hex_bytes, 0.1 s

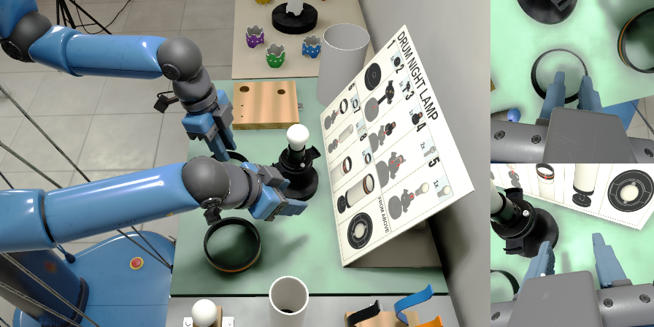R 55 637 423, 62 71 34, 48 0 -88, 50. L -71 626 535, 26 96 -9, -44 4 -90, 20. Base. Camera 1554, -4 78 62, 100 5 0

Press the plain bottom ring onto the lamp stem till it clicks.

80080080080080080078C7558838377EE86378EC8B800800800
